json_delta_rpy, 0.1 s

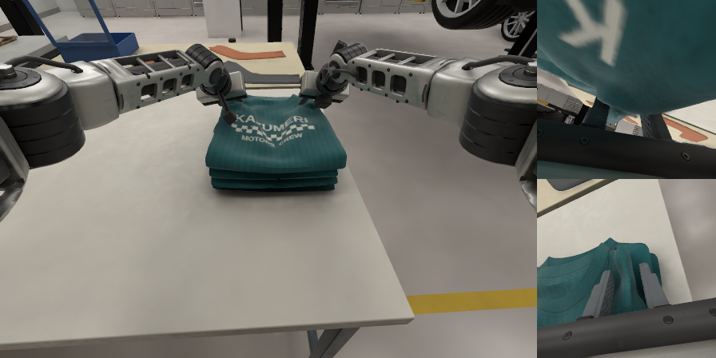R 755 -115 880, 68 20 -70, 9 -98 -19, 34. L 748 97 880, 70 -13 -70, -1 98 -19, 34. Base. Head 0 44. Camera 121 0 1192, 72 0 -70, 0 -100 0

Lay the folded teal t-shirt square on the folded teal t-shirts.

{}
